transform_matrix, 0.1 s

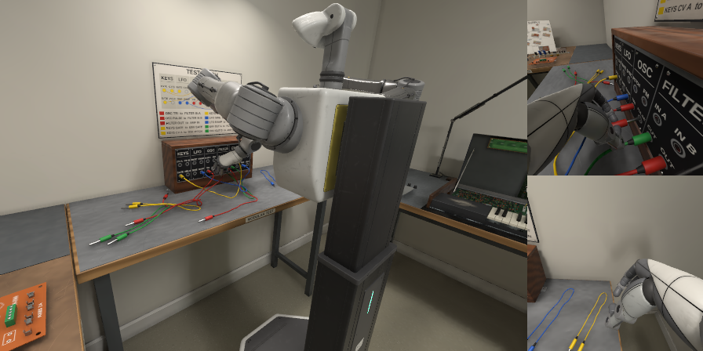R 502 -481 334, 12 23 -97, 88 -47 0, 5, tips 17 35 122, 18 67 124, 7 46 80, -11 43 71. L 616 14 80, 52 -1 -86, 3 -100 3, 0, tips 18 -39 122, 19 -61 123, 7 -48 68, -11 -47 60. Base. Camera -348 585 451, 71 -63 -32, -65 -76 6
right matrix: 0.459 0.880 0.122 0.502 0.850 -0.475 0.230 -0.481 0.260 -0.002 -0.966 0.334; gripper: 0.005; thumb: 0.017 0.035 0.122; index: 0.018 0.067 0.124; middle: 0.007 0.046 0.080; ring: -0.011 0.043 0.071
left matrix: 0.855 0.032 0.518 0.616 0.043 -0.999 -0.010 0.014 0.517 0.031 -0.856 0.080; gripper: 0.000; thumb: 0.018 -0.039 0.122; index: 0.019 -0.061 0.123; middle: 0.007 -0.048 0.068; ring: -0.011 -0.047 0.060
base: 0.000 0.000 0.000

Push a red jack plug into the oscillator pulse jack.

right gripper: 0.006; index: 0.018 0.066 0.124; middle: 0.007 0.047 0.080; ring: -0.010 0.044 0.070
left matrix: 0.855 0.032 0.518 0.618 0.044 -0.999 -0.010 0.013 0.518 0.031 -0.855 0.081; thumb: 0.021 -0.067 0.108; index: 0.025 -0.036 0.107; middle: 0.007 -0.048 0.067
